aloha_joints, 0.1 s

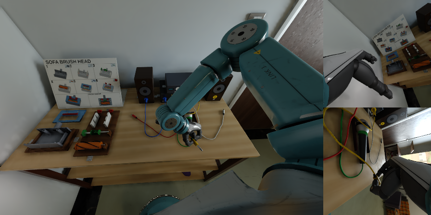R joints 115 25 -135 125 99 -91 160, 299 -251 70, -47 -9 -88, 20 -98 -1, 4, tips 18 33 107, 18 58 109, 6 45 63. L joints 102 73 -39 114 88 -109 36, 418 379 418, 0 0 -100, -100 0 0, 96, tips 15 12 123, 21 -106 124, 4 -106 125. Torso joints 257. Base. Head -23 47. Camera 161 -31 531, 63 -27 -73, -39 -92 0
[1.776, 1.279, -0.683, 1.981, 1.532, -1.906, 0.620, 1.00, 0.015, 0.012, 0.123, 0.021, -0.106, 0.124, 0.004, -0.106, 0.125, 2.013, 0.429, -2.360, 2.179, 1.733, -1.593, 2.790, 0.04, 0.018, 0.033, 0.107, 0.018, 0.058, 0.109, 0.006, 0.045, 0.063, 0.257, 0.000, 0.000, 0.000, -0.405, 0.821]

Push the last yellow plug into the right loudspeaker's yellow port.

[1.778, 1.278, -0.682, 1.981, 1.532, -1.908, 0.620, 1.00, 0.015, 0.012, 0.123, 0.021, -0.106, 0.124, 0.004, -0.106, 0.125, 2.089, 0.539, -2.403, 2.281, 1.530, -1.660, 2.594, 0.00, 0.018, 0.042, 0.102, 0.020, 0.049, 0.103, 0.006, 0.045, 0.063, 0.257, 0.000, 0.000, 0.000, -0.402, 0.820]
